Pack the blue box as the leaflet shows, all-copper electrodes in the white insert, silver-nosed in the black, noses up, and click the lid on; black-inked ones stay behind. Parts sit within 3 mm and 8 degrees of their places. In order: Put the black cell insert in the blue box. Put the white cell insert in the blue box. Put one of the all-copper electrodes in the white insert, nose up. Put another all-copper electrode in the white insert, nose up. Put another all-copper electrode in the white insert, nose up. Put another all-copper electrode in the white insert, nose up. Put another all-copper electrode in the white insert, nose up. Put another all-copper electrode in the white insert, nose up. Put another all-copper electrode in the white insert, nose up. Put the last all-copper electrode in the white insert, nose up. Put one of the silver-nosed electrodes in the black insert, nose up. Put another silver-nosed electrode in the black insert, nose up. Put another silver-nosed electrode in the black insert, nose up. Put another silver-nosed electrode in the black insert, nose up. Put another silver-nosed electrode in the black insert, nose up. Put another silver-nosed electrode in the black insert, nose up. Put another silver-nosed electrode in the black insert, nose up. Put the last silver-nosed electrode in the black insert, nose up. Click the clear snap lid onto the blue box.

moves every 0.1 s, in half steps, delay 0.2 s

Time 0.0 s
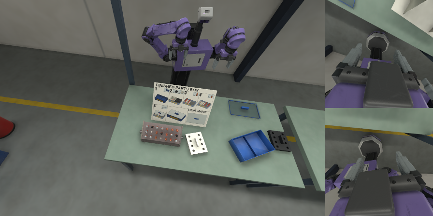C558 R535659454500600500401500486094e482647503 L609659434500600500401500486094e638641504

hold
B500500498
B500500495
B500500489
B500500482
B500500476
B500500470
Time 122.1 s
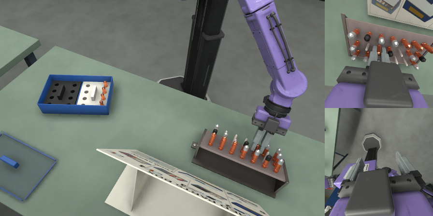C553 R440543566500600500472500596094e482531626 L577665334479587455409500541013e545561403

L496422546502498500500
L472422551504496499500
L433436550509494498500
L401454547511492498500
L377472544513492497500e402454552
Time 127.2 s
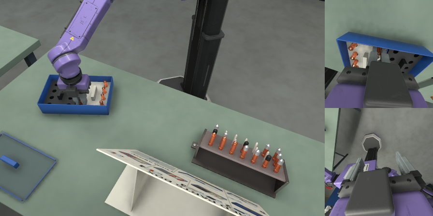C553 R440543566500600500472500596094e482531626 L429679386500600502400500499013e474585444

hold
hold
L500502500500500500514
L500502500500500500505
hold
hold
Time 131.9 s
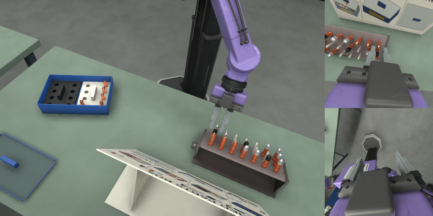C553 R440543567500600500472500596094e482531626 L544656344480587455409500541021e522546414

L493534484
L493526486
hold
hold
L500502500
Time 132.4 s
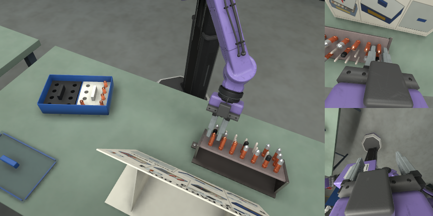C553 R440543566500600500472500596094e482531626 L543663341480587455409500541021e523551410

L500500500500500500479
hold
hold
hold
hold
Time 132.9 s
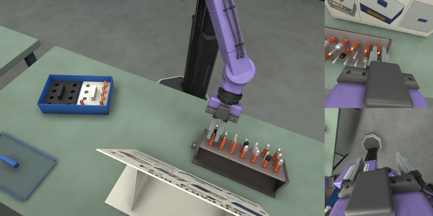C553 R440543566500600500472500596094e482531626 L543663341480587455409500541013e523551410

hold
L505486507
L507472516
L512448527
L512430538
L493416539504496499500
L465416537511492498500e444452567
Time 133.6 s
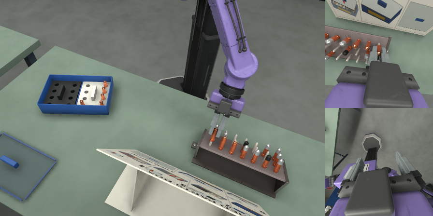C553 R440543566500600500472500596094e482531626 L544656344480587455409500541013e522546414

L423430524517486498500e419470570
L390448514522484495500e403494568
L366468511524482495500e397510565
L357482517524482495500e400522563
L356494527522482495500e408528561
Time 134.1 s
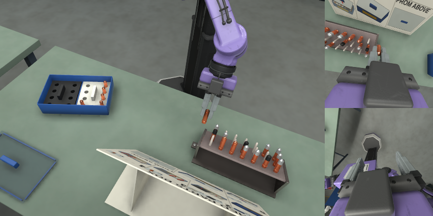C553 R440543567500600500472500596094e482531626 L529643349485591462406498533013e507540428

L358500538522484495500e418532561
L360506546519484496500e429532562
L363510551519484496500e437532560
L364514555517486498500e444532557
L364516557517486498500
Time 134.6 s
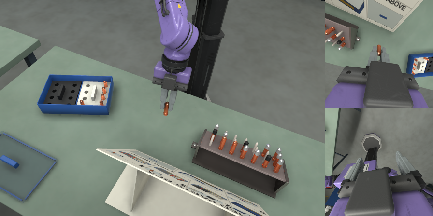C553 R440543567500600500472500596094e482531626 L500642356492596475402498521013e490546441

L367520562515488497500
L368520565515488497500
L370522569515488497500e466534543
L371524569515488497500e469536538
L373526572515488497500e472538535
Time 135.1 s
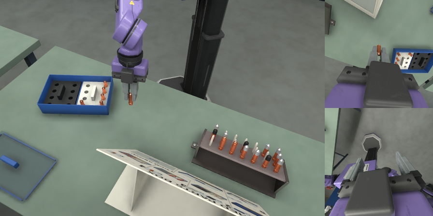C553 R440543566500600500472500596094e482531626 L473646369496599485401498512013e481553451

L373528572513490499500
L375528574513490499500
L376530575513490499500
L383534572513490499500
L393538564510492500500
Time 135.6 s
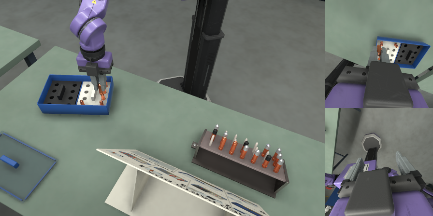C553 R440543566500600500472500596094e482531626 L446652383499600494400499504013e475561457

L415544550508494500500e484550500
L438546537506496499500
L464542523
L481532512502498500500
L493522505
